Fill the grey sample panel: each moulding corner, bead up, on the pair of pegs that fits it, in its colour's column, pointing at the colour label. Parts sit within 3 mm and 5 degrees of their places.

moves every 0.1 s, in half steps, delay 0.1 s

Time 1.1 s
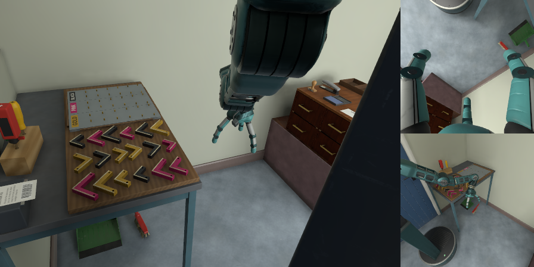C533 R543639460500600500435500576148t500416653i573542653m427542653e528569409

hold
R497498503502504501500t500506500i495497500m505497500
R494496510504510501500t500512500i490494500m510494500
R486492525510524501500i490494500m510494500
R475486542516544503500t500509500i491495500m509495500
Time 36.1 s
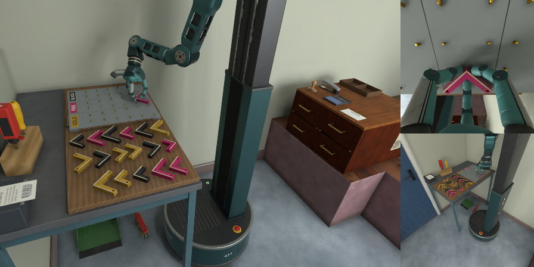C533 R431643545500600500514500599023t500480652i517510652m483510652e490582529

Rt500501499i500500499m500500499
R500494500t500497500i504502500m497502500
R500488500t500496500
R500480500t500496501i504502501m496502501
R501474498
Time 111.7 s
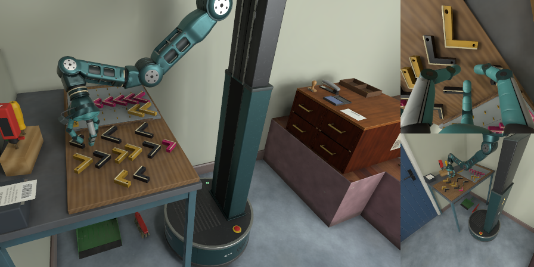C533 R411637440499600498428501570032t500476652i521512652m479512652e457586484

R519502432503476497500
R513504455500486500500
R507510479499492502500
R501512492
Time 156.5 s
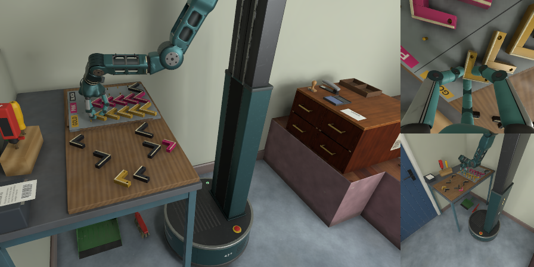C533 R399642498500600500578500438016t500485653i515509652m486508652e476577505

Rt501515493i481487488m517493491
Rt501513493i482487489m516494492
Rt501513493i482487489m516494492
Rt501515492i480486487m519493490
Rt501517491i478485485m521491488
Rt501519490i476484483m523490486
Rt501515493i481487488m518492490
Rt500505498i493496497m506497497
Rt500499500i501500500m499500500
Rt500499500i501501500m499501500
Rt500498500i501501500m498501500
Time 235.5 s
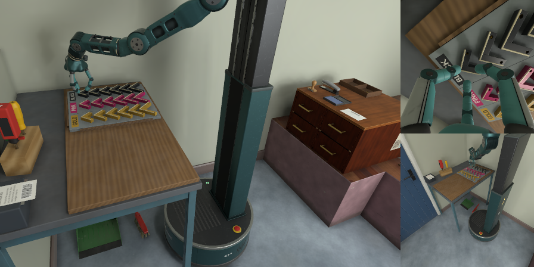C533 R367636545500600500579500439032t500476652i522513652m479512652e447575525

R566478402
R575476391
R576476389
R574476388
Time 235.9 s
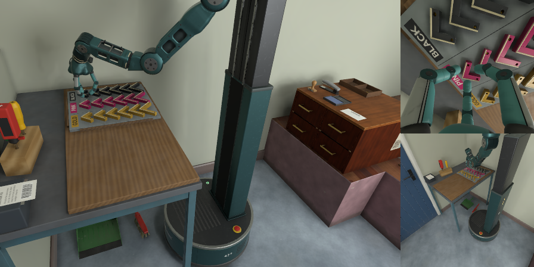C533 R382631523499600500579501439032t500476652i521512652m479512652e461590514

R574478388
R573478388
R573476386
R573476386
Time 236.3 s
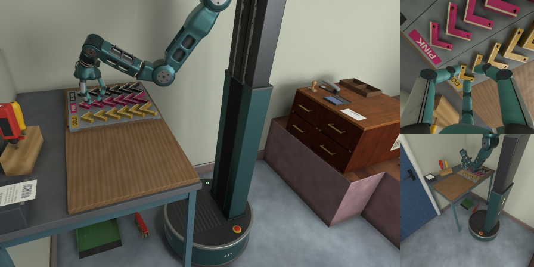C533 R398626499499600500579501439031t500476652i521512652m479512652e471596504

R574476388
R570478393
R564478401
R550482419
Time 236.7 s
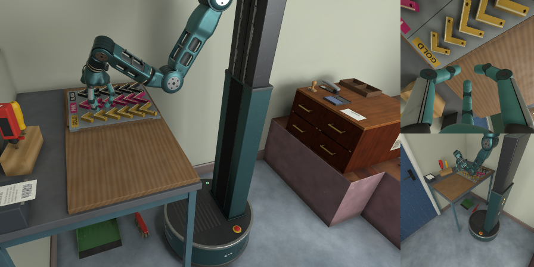C533 R414621476499600500579501439031t500476652i521512652m479512652e477597494

R536488442
R522492464
R510496482
hold
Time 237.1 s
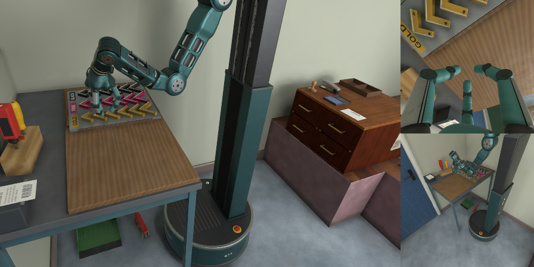C533 R419619468499600500579501439031t500476652i521512652m479512652e479597490

hold
R500500500
hold
hold
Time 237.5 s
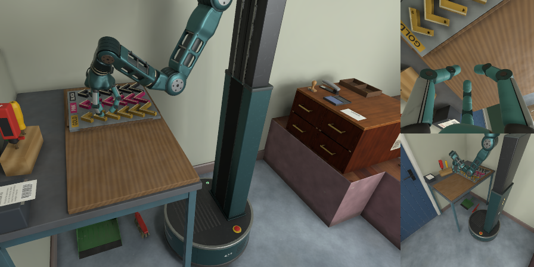C533 R419619467500600500579500439031t500476652i521512652m479512652e479597489

hold
hold
hold
hold
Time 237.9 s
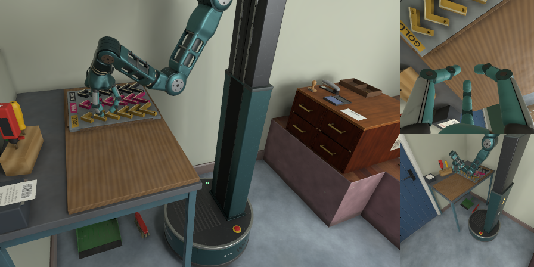C533 R419619467500600500579500439031t500476652i521512652m479512652e479597489

done
